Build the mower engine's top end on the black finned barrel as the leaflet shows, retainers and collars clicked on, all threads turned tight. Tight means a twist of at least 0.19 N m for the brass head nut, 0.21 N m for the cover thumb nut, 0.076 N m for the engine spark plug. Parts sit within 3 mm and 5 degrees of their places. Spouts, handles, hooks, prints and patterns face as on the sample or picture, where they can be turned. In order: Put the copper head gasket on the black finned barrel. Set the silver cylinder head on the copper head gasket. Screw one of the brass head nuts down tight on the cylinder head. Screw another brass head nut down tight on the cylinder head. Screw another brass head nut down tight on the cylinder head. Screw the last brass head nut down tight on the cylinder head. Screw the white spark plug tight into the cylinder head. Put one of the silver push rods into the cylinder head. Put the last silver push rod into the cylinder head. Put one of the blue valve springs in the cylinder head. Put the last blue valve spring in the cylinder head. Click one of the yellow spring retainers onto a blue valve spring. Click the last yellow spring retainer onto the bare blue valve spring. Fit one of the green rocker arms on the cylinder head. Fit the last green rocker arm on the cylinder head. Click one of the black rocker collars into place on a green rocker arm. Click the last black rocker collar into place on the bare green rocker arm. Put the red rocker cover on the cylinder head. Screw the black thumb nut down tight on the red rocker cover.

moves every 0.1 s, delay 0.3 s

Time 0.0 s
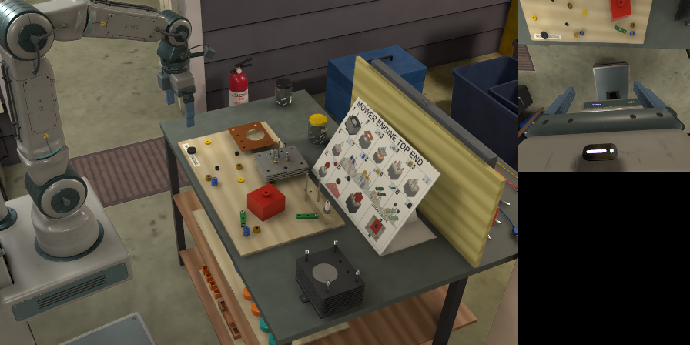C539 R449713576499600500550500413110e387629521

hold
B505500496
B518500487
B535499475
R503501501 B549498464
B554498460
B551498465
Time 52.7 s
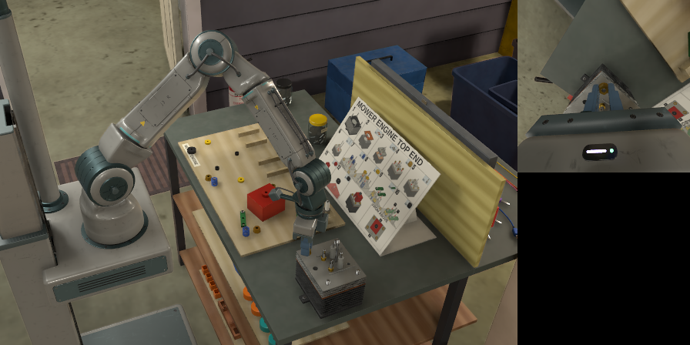C539 R529776518500600500532500595016e475662559

R499500500500486500500
R500500500500463500500
R500500500500444500500
R500500499499436500500
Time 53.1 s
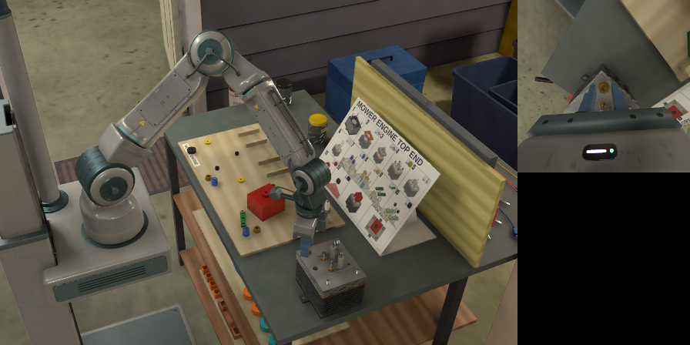C539 R529775518500600501533500595028e475661559

R500500500500435500500
R500500500500435501500
R500500499500436501500
R500500500500436500500
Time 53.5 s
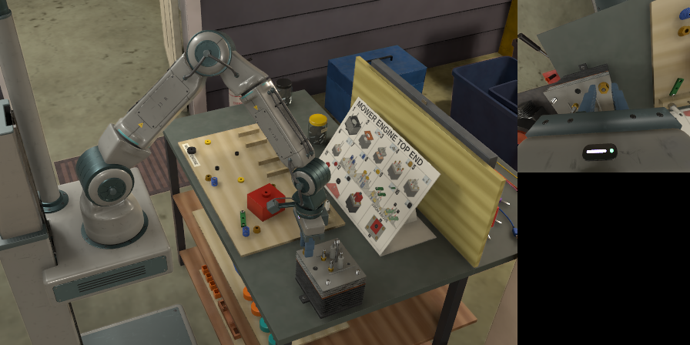C539 R529775518500600500468500595028e474657552

R500500500500435500500
R500500500500435500500
R500500500500435501500
R500500500500436501500
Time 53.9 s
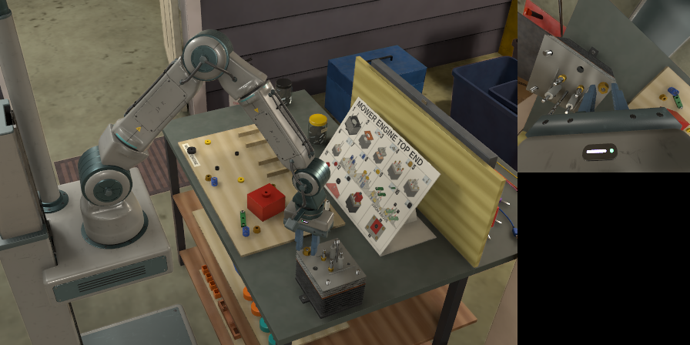C539 R529775518500600500406500534028e473654542

R500500500500436500500
R500500500500436500500
R499500500500435500500
R500500500500435500500
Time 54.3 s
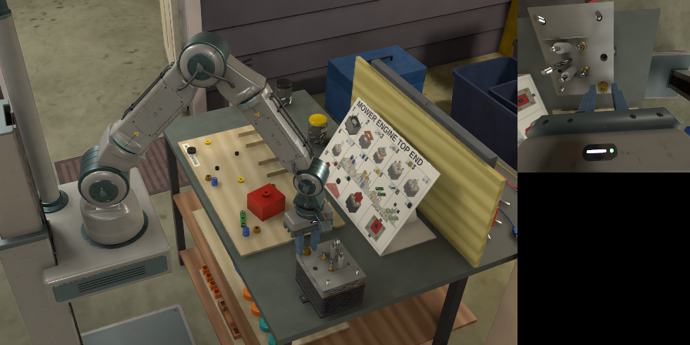C539 R529775518500600500415500448028e472652533

R500500500500435500500
R500500500499436500500
R500500500499436500500
R500500500500436501500
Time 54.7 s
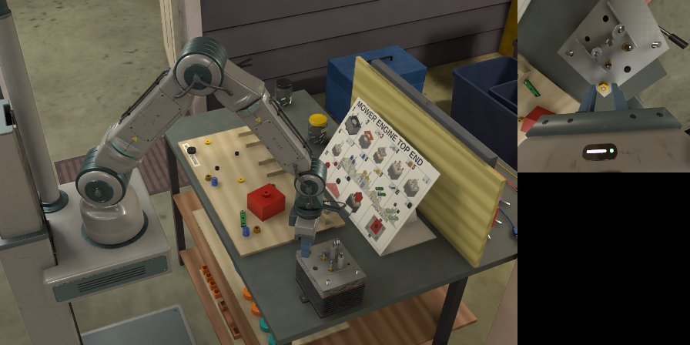C539 R529775518500600500499500400028e471651522

R500500500500435501500
R500500500500435500500
R499501501500436500500
R500500500500436500500
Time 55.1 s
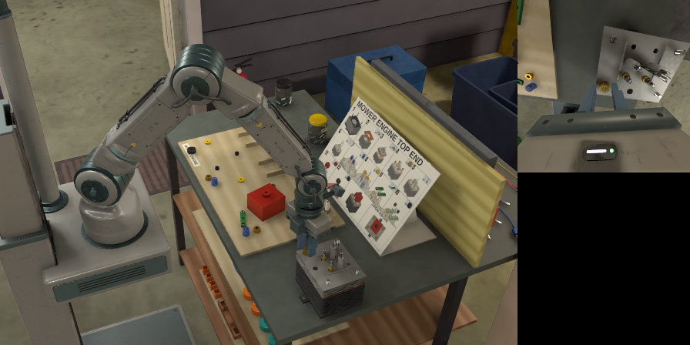C539 R529775518500600500570500428028e471651515

R500500500500436500500
R500500500500435500500
R499501500500435500500
R500500500500435500500
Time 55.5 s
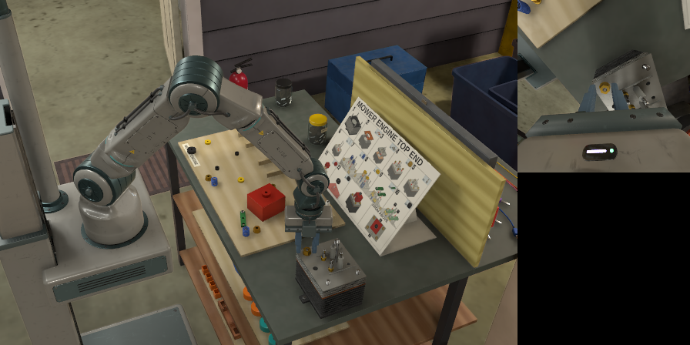C539 R529775518500600500600500510028e470653506

R500500500500449500500
R500500500500473500500
hold
hold
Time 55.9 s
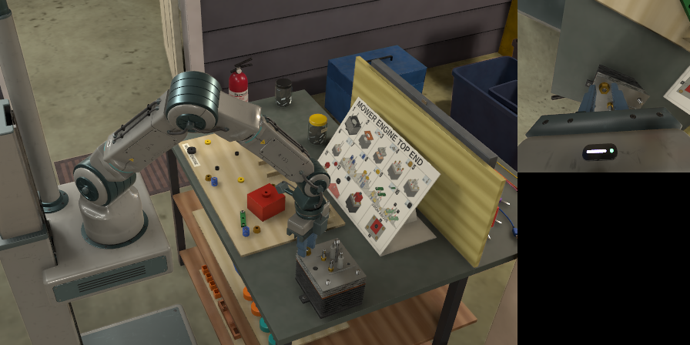C539 R529775518500600500545500589028e469657495

hold
R500500500500500500472
hold
hold
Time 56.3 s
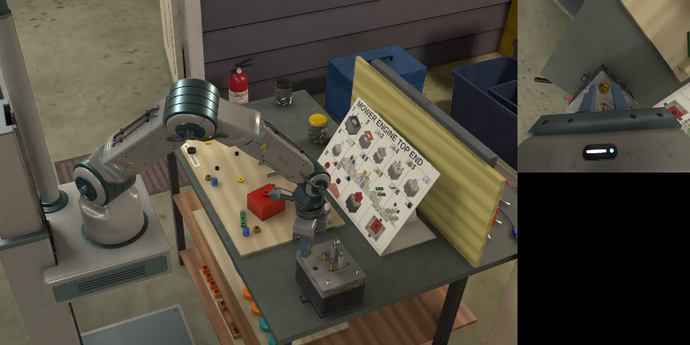C539 R529775518500600500532500595028e469657494

hold
R500500500500514500500
R500500500500537500500
R500500500500556500500
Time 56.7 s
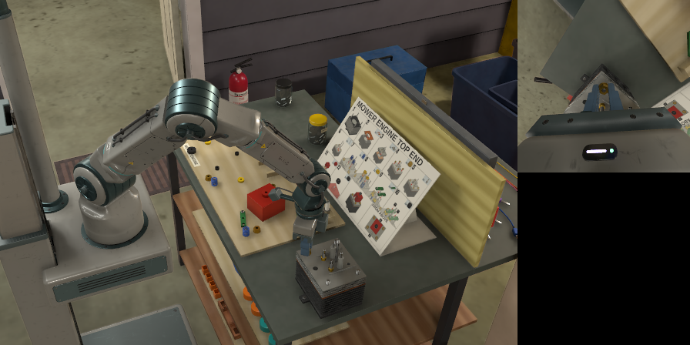C539 R529775518500600500532500595016e469657494

R500500500500563500500
R500500499500564500500
R499499499500565500500
R499499499500565500500
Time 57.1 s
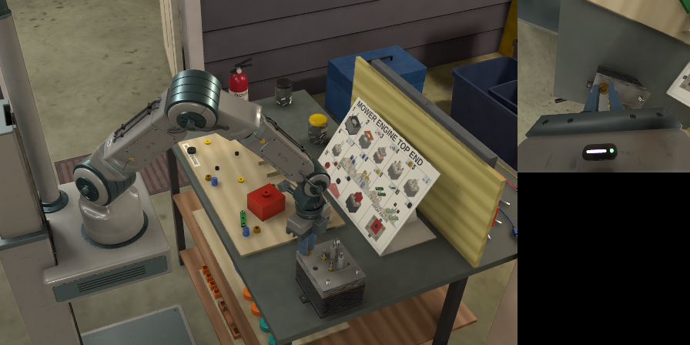C539 R529775518500600501576500565016e469655499

R499499499500564500500e501496520
R498499499500564501500
R498499499500564501500
R498499499500565501500
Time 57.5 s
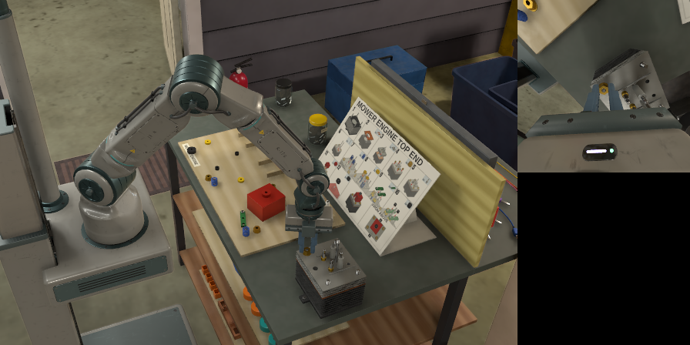C539 R530775518500600501598500481016e470652508

R497499499500565501500
R497499499500564501500
R497499499500564501500
R497499500500564501500
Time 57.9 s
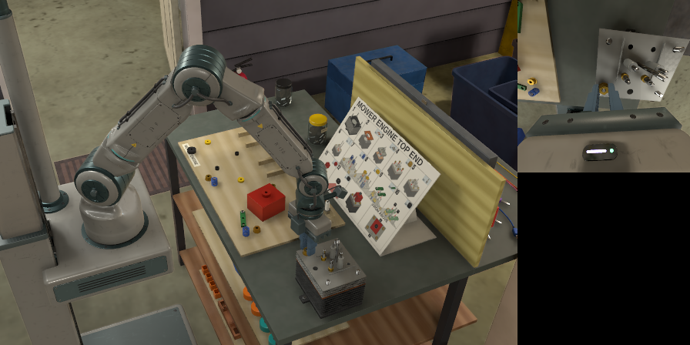C539 R530775518501600501547500412016e471651517

R497499500500564501500
R497498500500564500500
R497498500500564500500
R497498501501565500500
